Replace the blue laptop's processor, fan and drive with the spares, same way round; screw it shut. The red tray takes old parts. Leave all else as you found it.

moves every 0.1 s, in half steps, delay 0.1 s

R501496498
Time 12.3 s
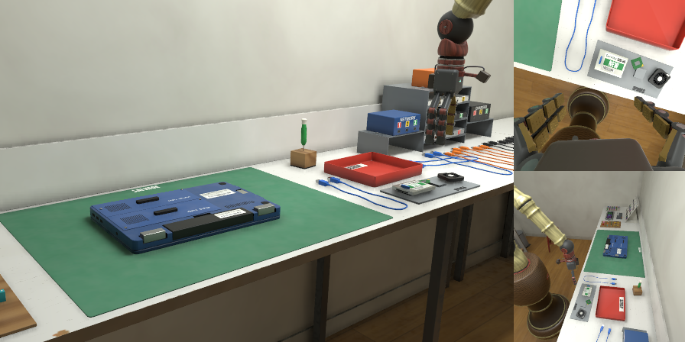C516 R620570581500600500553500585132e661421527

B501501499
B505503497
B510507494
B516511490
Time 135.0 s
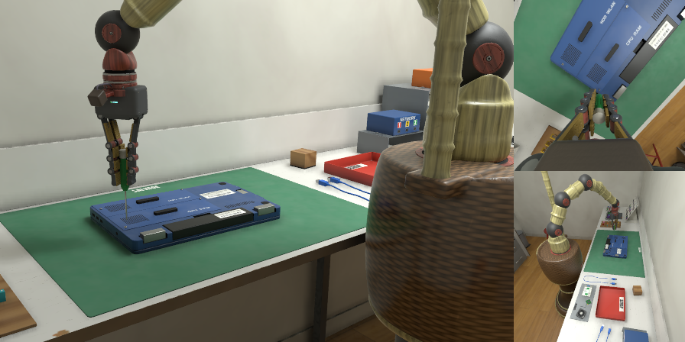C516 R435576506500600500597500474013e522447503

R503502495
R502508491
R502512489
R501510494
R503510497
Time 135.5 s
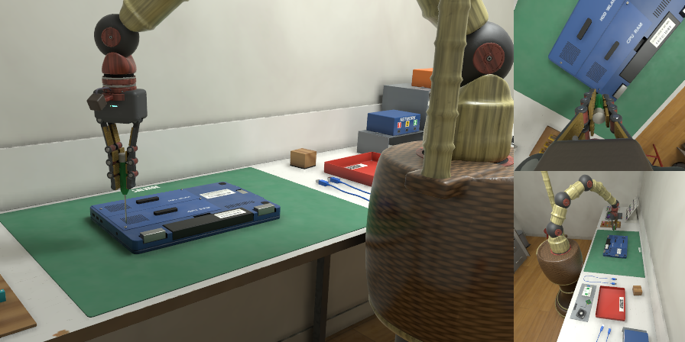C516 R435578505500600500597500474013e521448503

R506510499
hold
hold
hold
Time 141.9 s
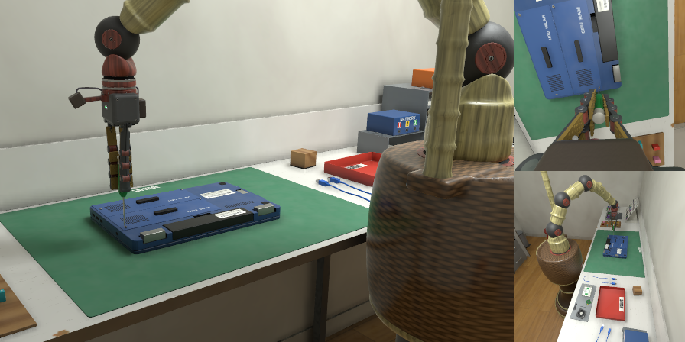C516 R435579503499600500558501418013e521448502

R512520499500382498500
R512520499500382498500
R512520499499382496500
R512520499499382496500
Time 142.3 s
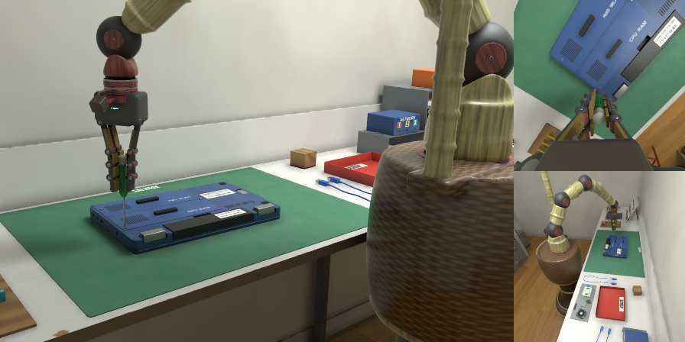C516 R435579504498600500599502488013e521448502

R512520499499382496500
R512520499499380496500
R512520499499380496500
R512520499499382496500
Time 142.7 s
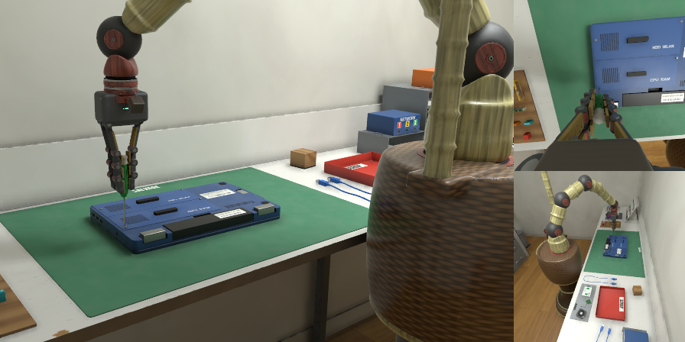C516 R435579504498600501575501566013e521448502

R510520500499382496500
R510520500501382494500
R510520500501382496500
R512520499501382496500
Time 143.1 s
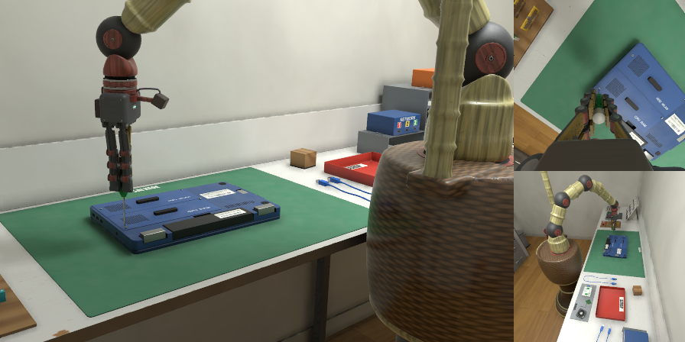C516 R435579504498600500501500600013e521448502

R512520499499380496500
R510520500501380496500
R510518500501382496500
R510516500501382496500
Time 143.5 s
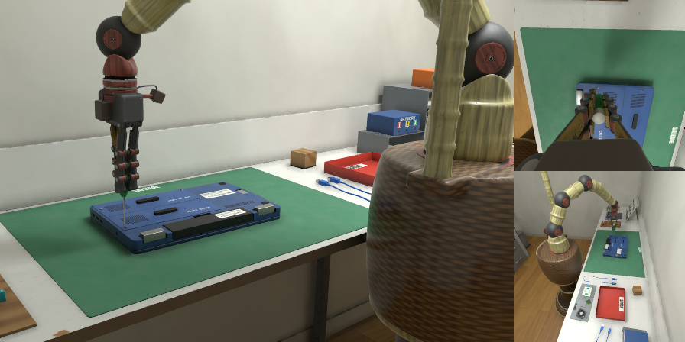C516 R434579504498600500426499567013e521448502

R510514500501382496500
R508512500501382496500
R508510500501382498500
R508508500501382498500
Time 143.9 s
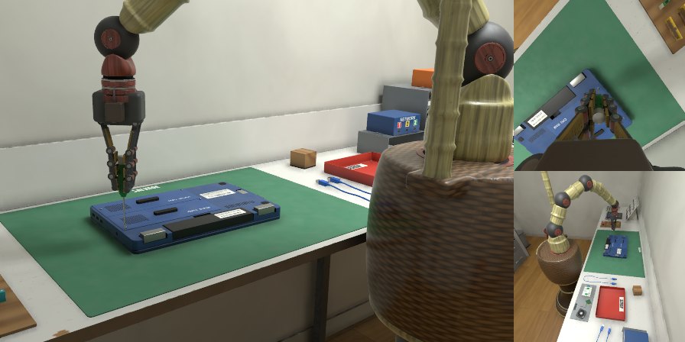C516 R434579504499600499401499489013e521448502

R508506498501382498500
R508504498501380498500
R508504498500380500500
R508504500500390500500
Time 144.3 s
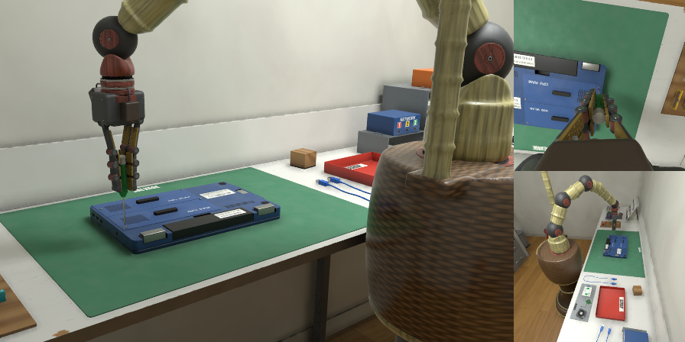C516 R434579503500600500442500419013e521449502

R506504501500428500500
hold
hold
hold
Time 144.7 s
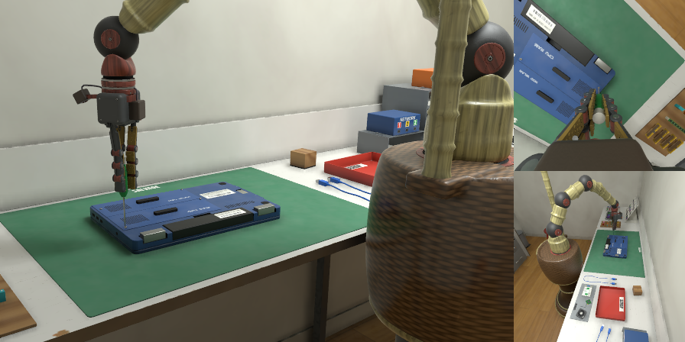C516 R435579503500600499480499402013e521448502

hold
R504498499
R504492499502506500500
R502490500502544500500
R502492501500586500500
R502494501500608500500
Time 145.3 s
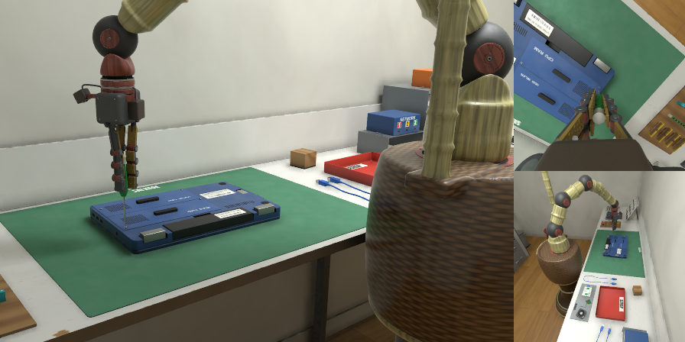C516 R434578503500600500469500405013e521448502

R502496501500612500500
R502496501500614500500
R504498501500614500500
R504498501502614500500
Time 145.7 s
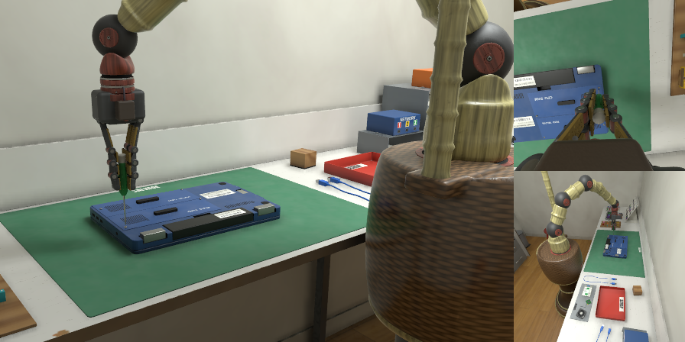C516 R434578504500600500410500456013e521448502

R504498501502606500500
R504502501500568500500
R506506501500526500500
hold
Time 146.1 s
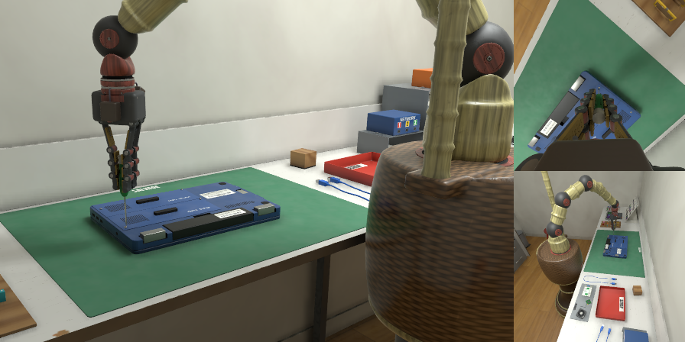C516 R435579504500600500403500523013e521448502

hold
R504506499500454500500
R503506497500408500500
R503506497500386500500
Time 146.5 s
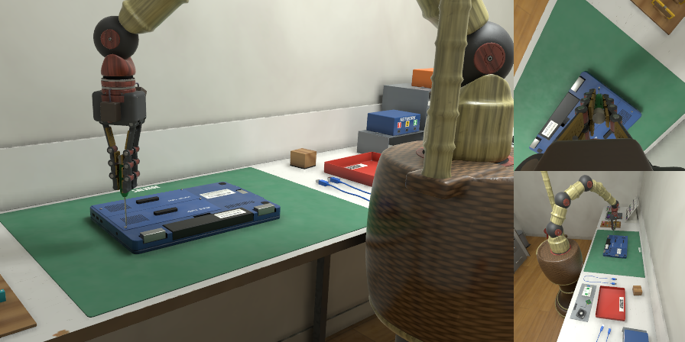C516 R435579504500600500401500515013e521448502

R503506497500386500500
R503506497498384500500
R504506499498384500500
R504504499499384502500
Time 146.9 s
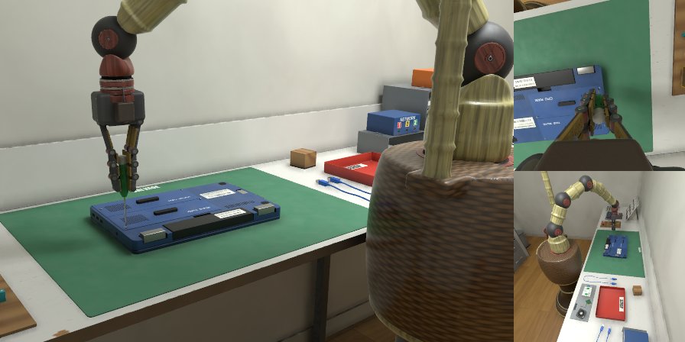C516 R435579504501600500421501439013e520449502

R506504499499392502500
R506506499500430502500
R504506499500470502500
R504506499
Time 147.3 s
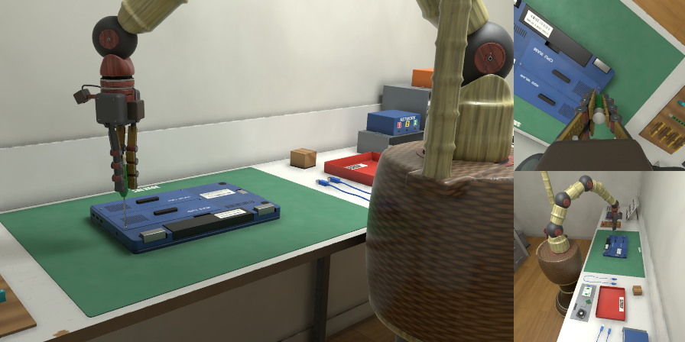C516 R435579503500600500477500403013e520449502

hold
hold
R504498499
R502492500500506500500
R502490500500546500500
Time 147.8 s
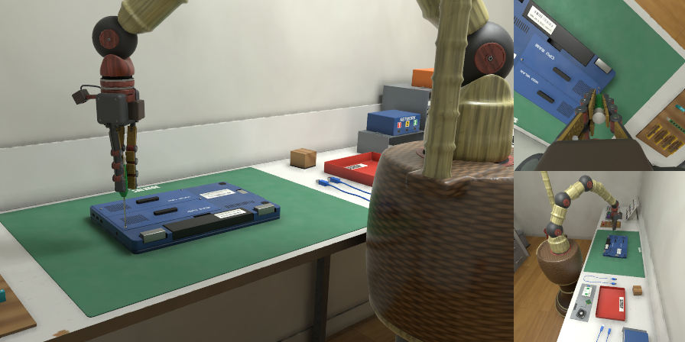C516 R435579503500600500480500402013e521449502

R502492501500592500500
R504494501500616502500
R504496501502620501500
R502494501502620500500
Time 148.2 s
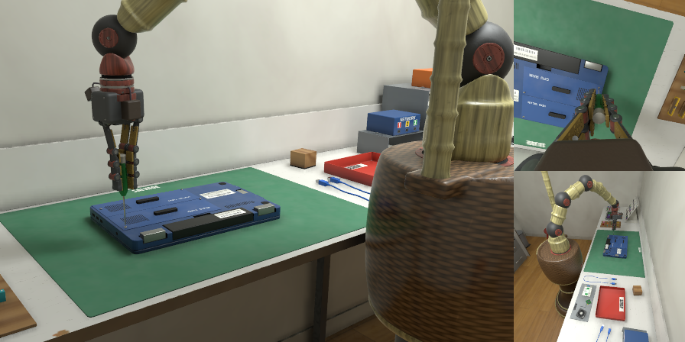C516 R434578504500600500433500426013e521448502

R502496501500620500500
R502496501500620500500
R504498501500620500500
R504496499502622500500
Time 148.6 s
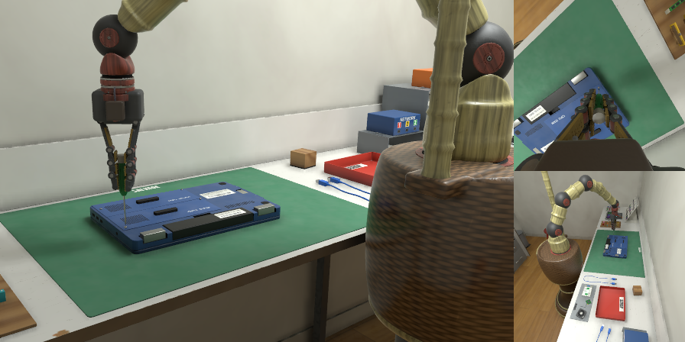C516 R434578504500600500400500503013e521448502

R504496499502622500500
R504496499500620500500
R506496501500620502500
R506496501500620502500
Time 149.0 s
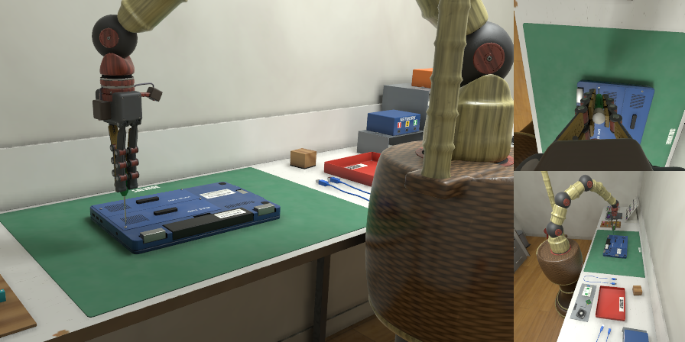C516 R435578504500600500438500578013e521448502

R504496499500622500500
R504496499500622500500
R504496499500620500500
R503496497500620500500
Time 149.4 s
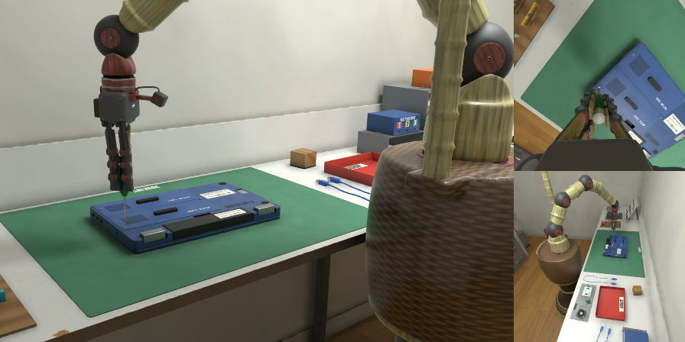C516 R435578504500600500520500598013e521448502

R503496497500620500500
R503496497502622500500
R504496499502622500500
R501496498500620500500
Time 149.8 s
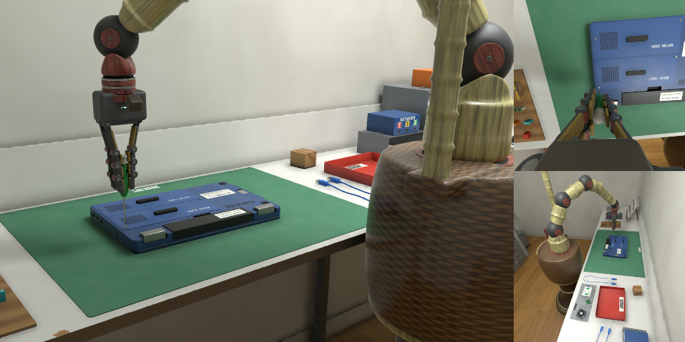C516 R435578504500600500588500548013e521448502

R502496500500612502500
R504502499500572502500
R506506499500528500500
R506504499500506500500
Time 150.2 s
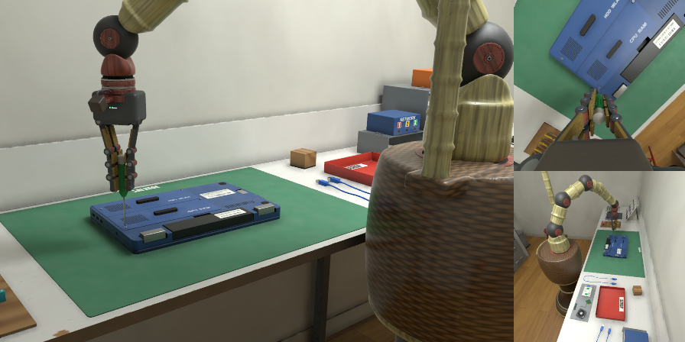C516 R435579503500600500597500477013e521448502

hold
hold
R506506499500450498500
R506506499500402498500
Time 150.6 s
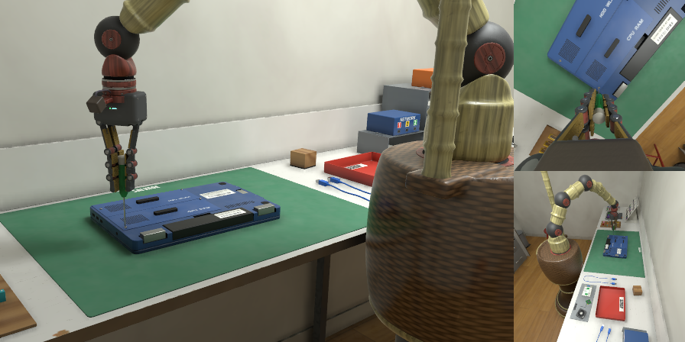C516 R435579503500600500597500474013e521448502

R506506501500380500500
R506504501498378500500
R506504501498376499500
R504506501500376498500
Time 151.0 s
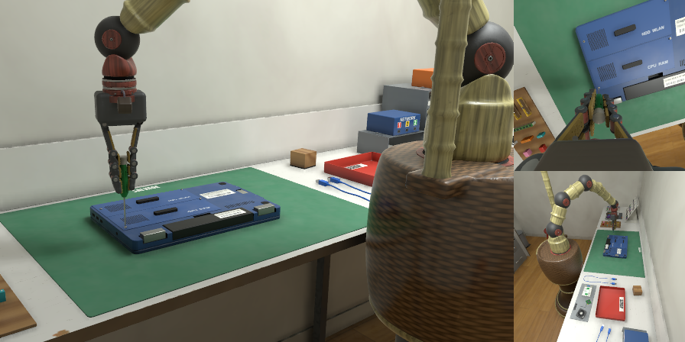C516 R435579504499600500588500547013e521448502

R504506501500376498500
R506506501500376500500
R506506501500376500500
R504504501500376500500
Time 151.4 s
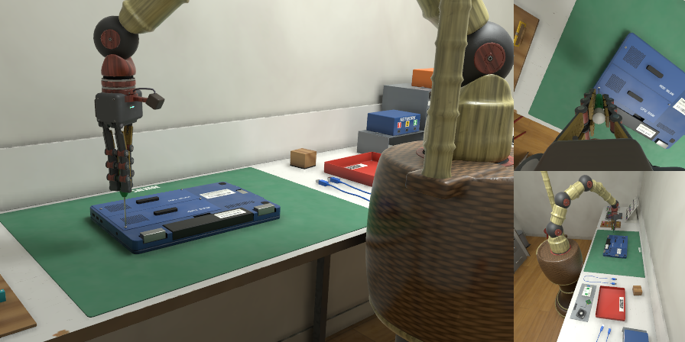C516 R435579504500600500521500598013e521448502

R504506499500376498500
R504506499500378498500
R504506499500378500500
R504506501500376500500
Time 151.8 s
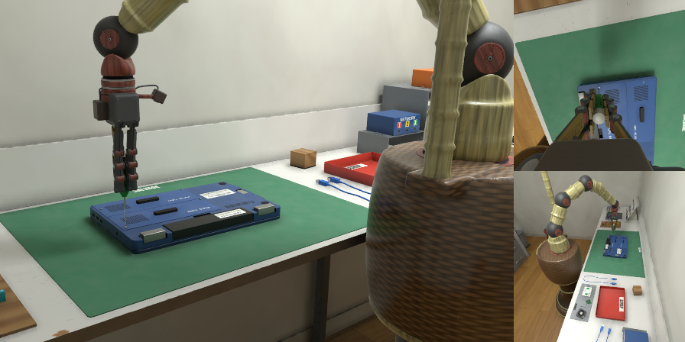C516 R435579504500600500439500579013e521449502

R504504499500376500500
R504504499500376500500
R504504499500376500500
R504504499500376502500
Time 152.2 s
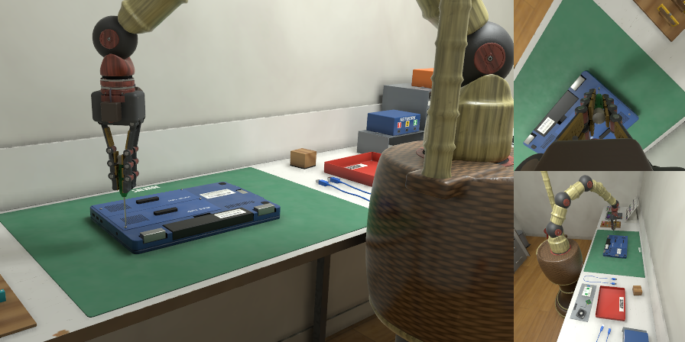C516 R434579504500600500400500504013e520449502

R506504499500378502500
R506504499500378502500
R506504499500376500500
R504504499500384500500
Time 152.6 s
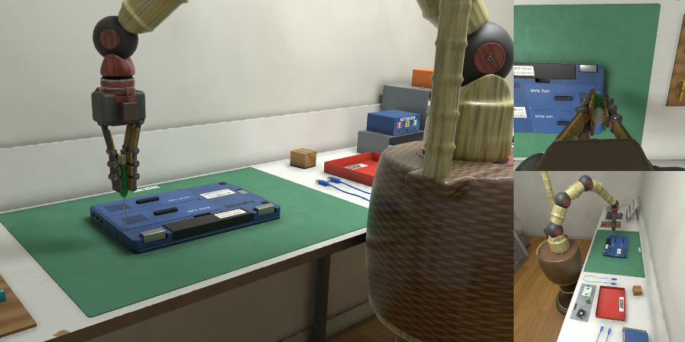C516 R435579503500600500432500427013e521448502

R504504499500424500500
hold
hold
hold
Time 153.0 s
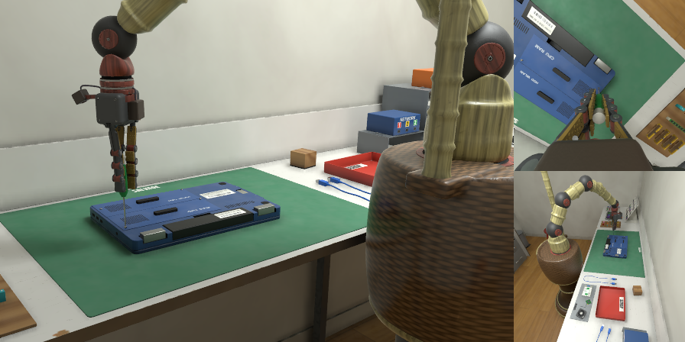C516 R435579503501600500480500402013e520449502

hold
R504490499
R504474501500504502500
R500464508500536502500
R495464515500574500500
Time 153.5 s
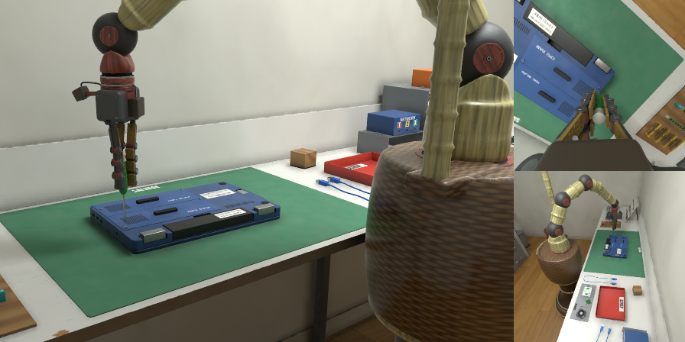C516 R434576503500600500476500403013e522447502

R491476516500600498500
R490486517500608500500
R491492516502608500500
R493492516502608500500
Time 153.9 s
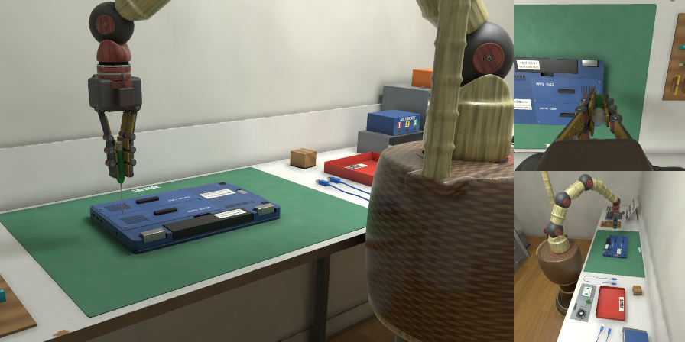C516 R432572507500600500419500442013e522447504

R493490516500610502500
R493492516500610502500
R491494516500610500500
R491496516502610500500
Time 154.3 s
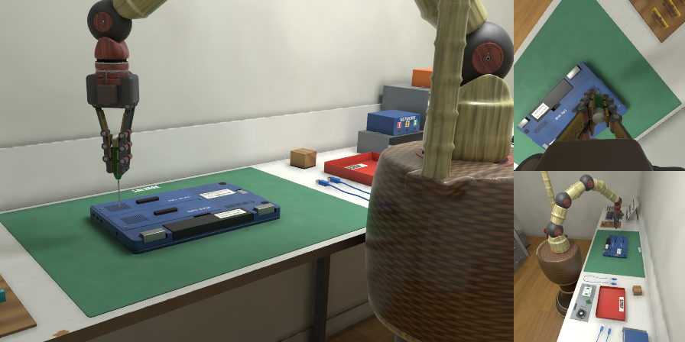C516 R430571510500600500401500516013e521447505

R491496516502610500500
R491494516500610502500
R493494516500610502500
R493496516500610500500
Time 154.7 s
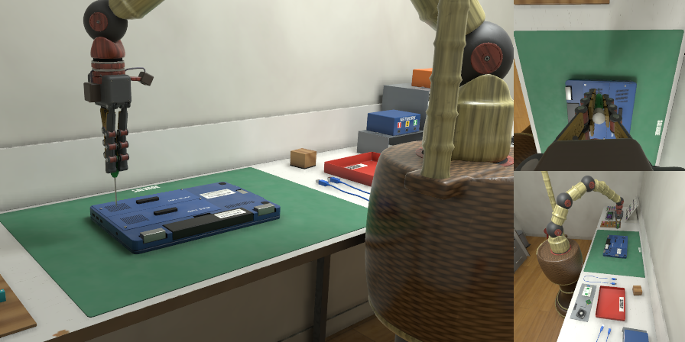C516 R428571514500600500442500582013e519449507

R491496516500610500500
R491496516500610500500
R491496516500610500500
R493496516500610500500
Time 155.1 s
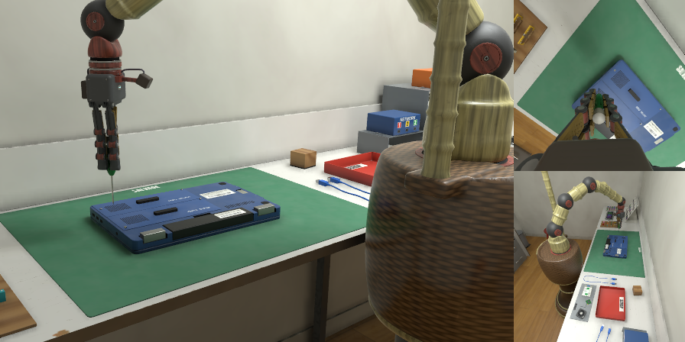C516 R426571517500600500508500600013e518451509

R491496516502610501500
R491494516502610501500
R493496516500608500500
R493498516500608500500
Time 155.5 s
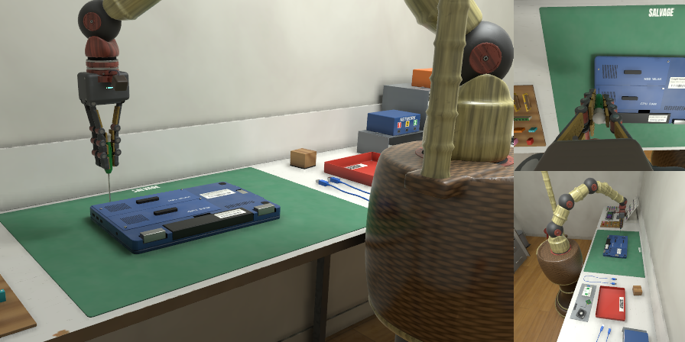C516 R423571521500600500582500557013e516453510

R491498516500610500500
R491498516502610501500
R493498516502610501500
R493498516500610502500
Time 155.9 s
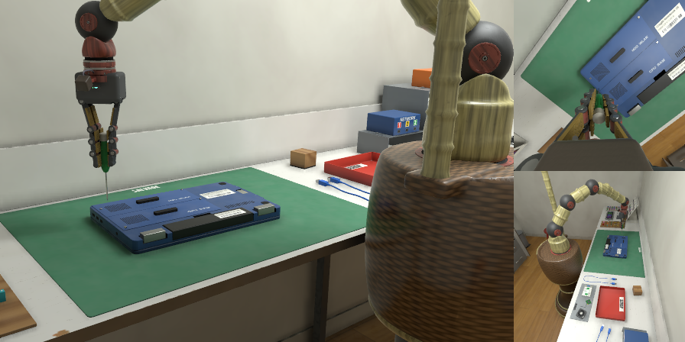C516 R421572524500600500598500482013e515455512

R491498516500610502500
R491500516500610500500
R491502516500610500500
R491506516500606502500
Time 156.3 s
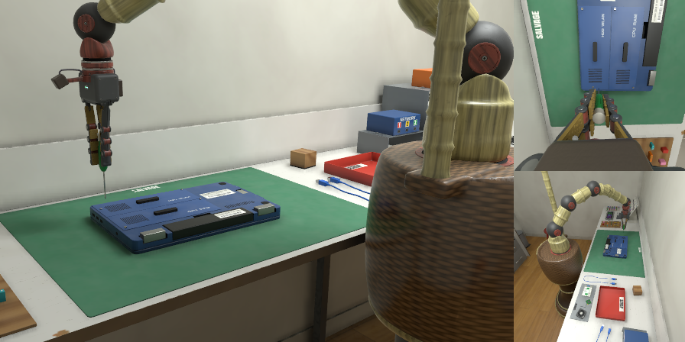C516 R418572528500600500556500417013e513457514

R493510514502582501500
R496514511500552500500
R499510506500524500500
hold
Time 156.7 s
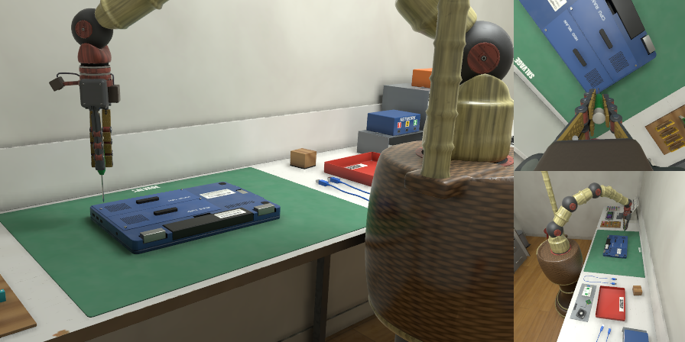C516 R416576531500600500508500400013e511461516

R504494499500502502500
hold
R504494499500500500500
hold
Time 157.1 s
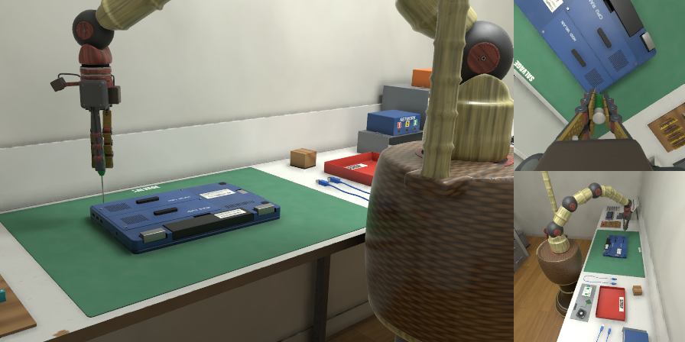C516 R416576531500600500506500400013e511461516

hold
hold
hold
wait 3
R498504500
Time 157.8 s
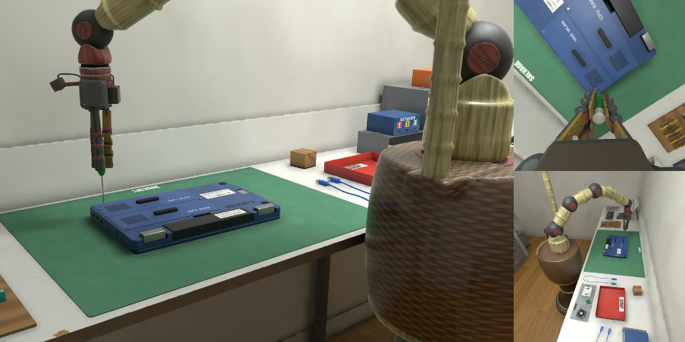C516 R416576531500600500507500400013e511461516

R494510499
R494512499
R498510499
R503516497
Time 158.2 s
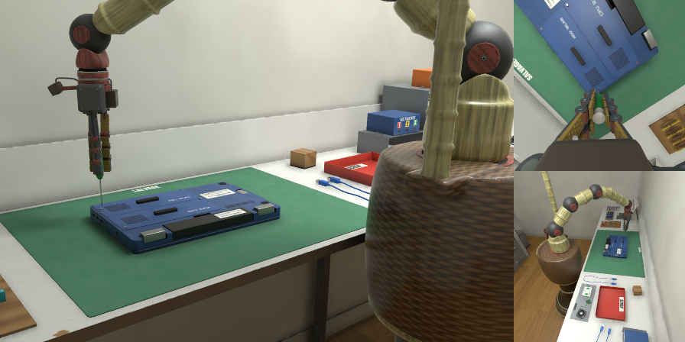C516 R415578531500600500507500400013e509464516

R510526498
R510526498
R510526498
hold
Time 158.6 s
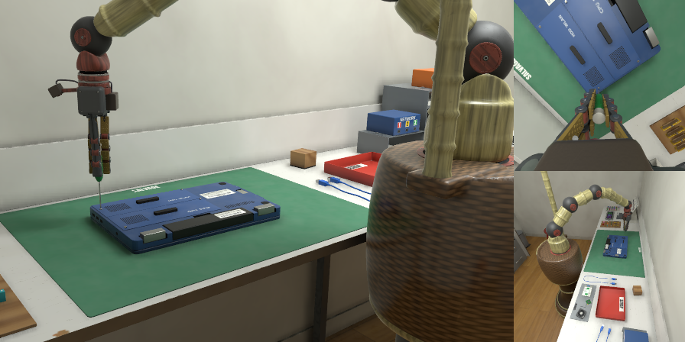C516 R415579530499600500507501400013e509464516

hold
R510526498500454498500
R510524498500408498500
R512524499498384499500
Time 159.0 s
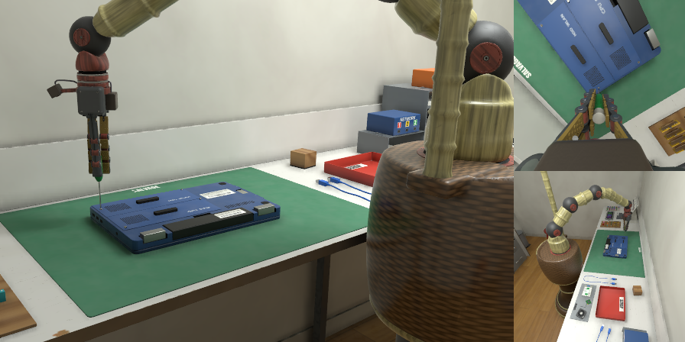C516 R415579530500600501517501402013e509465516

R512524499498382499500
R512524499498380499500
R510524500500380498500
R510524500500382498500
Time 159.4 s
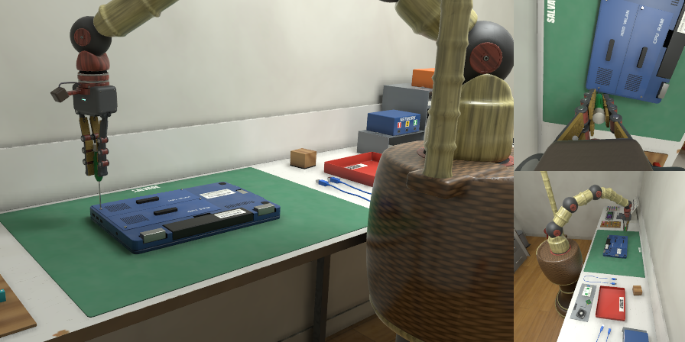C516 R415579531499600500584501446013e509465516

R510526500498382499500
R510526500498382499500
R510526500498382499500
R510526500500382500500
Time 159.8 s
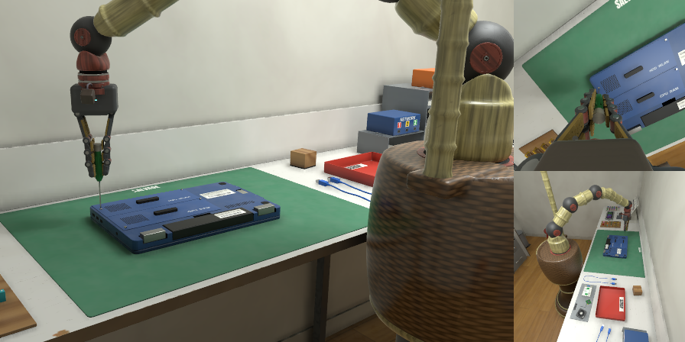C516 R415579531500600500596500527013e509465516

R510526500500380500500
R510526500500380498500
R508526498500382498500
R508526498500382498500
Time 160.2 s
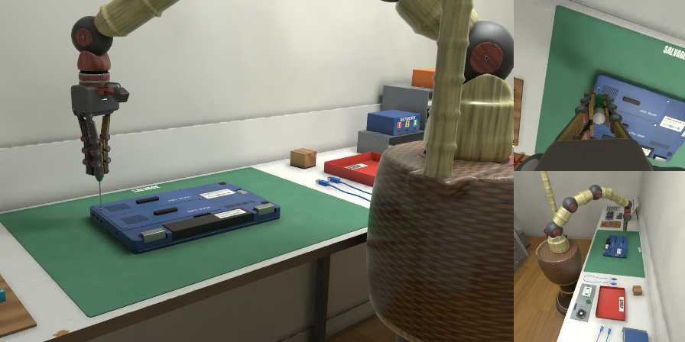C516 R415579531499600500544500590013e509465516

R510526498500382498500
R510526498500382498500
R510524498500382500500
R508524498500382498500
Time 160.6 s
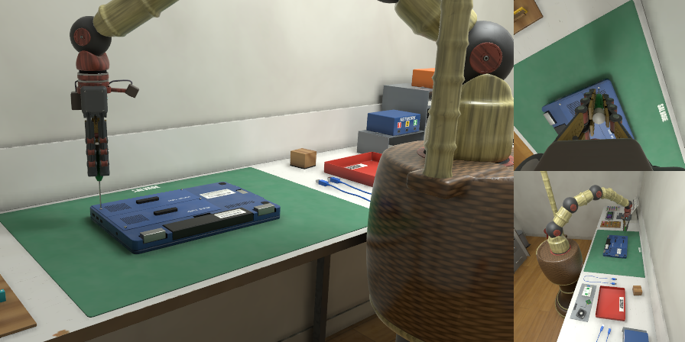C516 R415579531499600500463500593013e509465516

R508520498500382498500
R508518498500380498500
R507516496500380500500
R507514496500382500500
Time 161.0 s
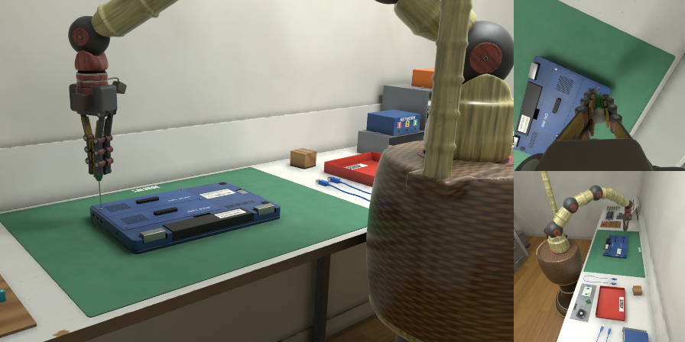C516 R414579531500600500406500534013e508465516

R507512496500382500500
R508510498498382500500
R508508498498382500500
R508506498498382500500
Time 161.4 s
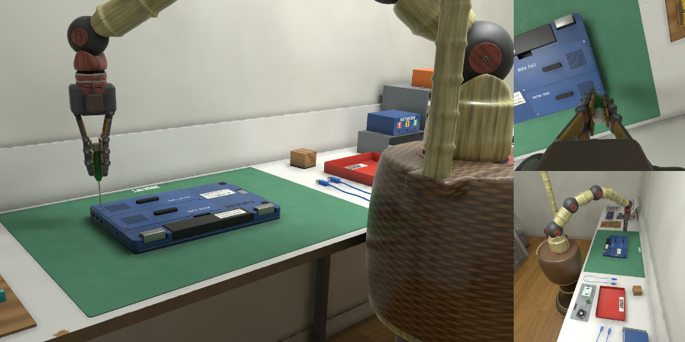C516 R414579531500600500412500453013e508465516

R507506496500388500500
R505500497500428502500
R504492499500478502500
R502492501498542500500
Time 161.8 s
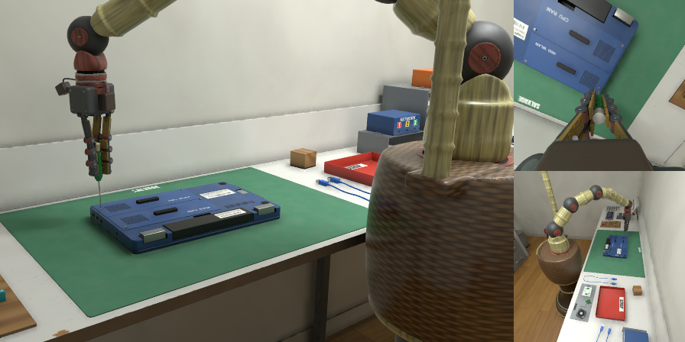C516 R414579530500600500464501407013e509465516

R502492501500590500500
R504494501500616500500
R504494499502620500500
R504494501502620500500
